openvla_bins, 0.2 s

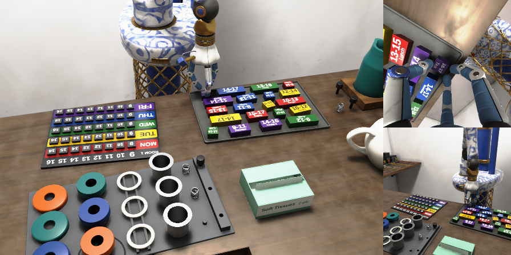R 41 -132 1160, 1 80 60, -19 -59 79, 30, tips 0 -39 147, 13 8 147, -13 8 147. Base. Camera 706, 1 -75 -66

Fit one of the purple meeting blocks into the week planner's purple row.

128 132 132 128 128 128 55 128 128 128 128 128 128 128 128 128 128 128 128
